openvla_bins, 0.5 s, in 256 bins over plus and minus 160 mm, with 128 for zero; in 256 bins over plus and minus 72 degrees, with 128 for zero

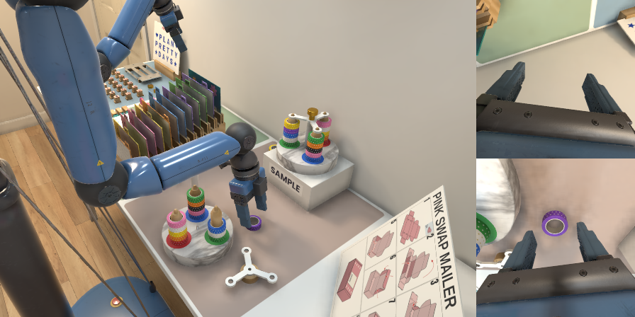R 41 146 948, 16 87 47, 57 -47 67, 66. L -206 -423 1282, 27 52 81, -26 -77 58, 94. Base. Camera 1573, 1 -81 -58

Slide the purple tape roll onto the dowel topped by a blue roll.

129 138 135 128 128 128 153 128 128 128 128 128 128 255 128 128 128
